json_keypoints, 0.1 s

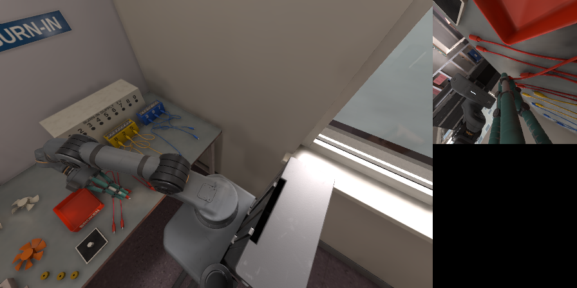R 435 183 50, -79 -18 -59, 58 11 -81, 13. Base. Camera -19 110 726, 33 -47 -82, -82 -58 0
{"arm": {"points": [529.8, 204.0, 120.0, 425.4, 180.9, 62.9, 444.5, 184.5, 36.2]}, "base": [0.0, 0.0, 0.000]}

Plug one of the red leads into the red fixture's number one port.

{"arm": {"points": [548.8, 176.7, 136.4, 446.0, 181.9, 74.0, 457.7, 180.2, 57.8]}}
